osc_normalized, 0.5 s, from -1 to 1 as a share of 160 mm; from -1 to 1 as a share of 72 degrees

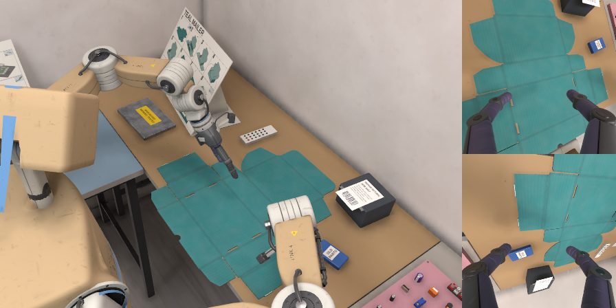R 496 -172 124, 34 29 -89, -3 95 30, 92, tips 0 -55 146, 0 54 147. L 519 140 122, 29 -35 -89, -18 -93 31, 92, tips 0 55 146, 0 -54 147. Base. Camera 7 -607 1019, 42 60 -68, 83 -55 3

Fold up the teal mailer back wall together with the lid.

[-0.003, -0.007, 0.000, 0.001, 0.000, 0.000, -0.47, 0.000, 0.000, 0.000, 0.000, 0.000, 0.000, -0.003, -0.008, 0.003, 0.001, 0.000, 0.000, -0.47, 0.000, 0.000, 0.000, 0.000, 0.000, 0.000, 0.056, 0.342, 0.070]
